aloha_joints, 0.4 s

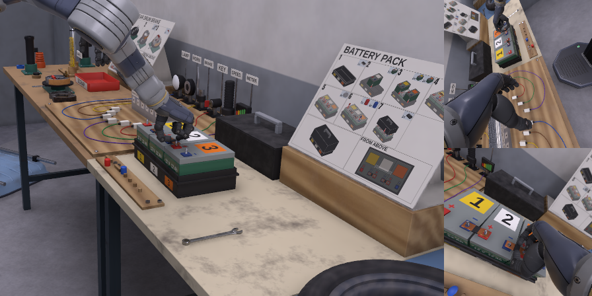R joints 61 72 -125 101 18 -41 89, 479 -207 107, 4 14 -99, 100 -6 3, 5, tips 18 32 107, 18 60 108, 7 44 63, -10 42 56, -22 42 51. L joints 68 68 -80 99 85 -88 -47, 420 270 251, -7 25 -97, -25 93 26, 85, tips 15 3 124, 21 -97 125, 4 -97 125, -12 -98 122, -27 -94 107. Torso joints 685. Base. Camera -91 -1344 534, 50 80 -32, 86 -51 6
[1.187, 1.181, -1.391, 1.725, 1.487, -1.534, -0.824, 0.88, 0.015, 0.003, 0.124, 0.021, -0.097, 0.125, 0.004, -0.097, 0.125, -0.012, -0.098, 0.122, -0.027, -0.094, 0.107, 1.057, 1.255, -2.186, 1.756, 0.306, -0.708, 1.551, 0.05, 0.018, 0.032, 0.107, 0.018, 0.060, 0.108, 0.007, 0.044, 0.063, -0.010, 0.042, 0.056, -0.022, 0.042, 0.051, 0.685, 0.000, 0.000, 0.000]

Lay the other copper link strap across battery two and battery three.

[1.187, 1.181, -1.391, 1.725, 1.487, -1.534, -0.825, 0.89, 0.015, 0.003, 0.124, 0.021, -0.097, 0.125, 0.004, -0.097, 0.125, -0.012, -0.098, 0.122, -0.028, -0.097, 0.106, 1.057, 1.238, -2.189, 1.741, 0.292, -0.702, 1.551, 0.00, 0.018, 0.040, 0.103, 0.019, 0.054, 0.105, 0.007, 0.044, 0.064, -0.010, 0.042, 0.057, -0.022, 0.042, 0.050, 0.685, 0.000, 0.000, 0.000]
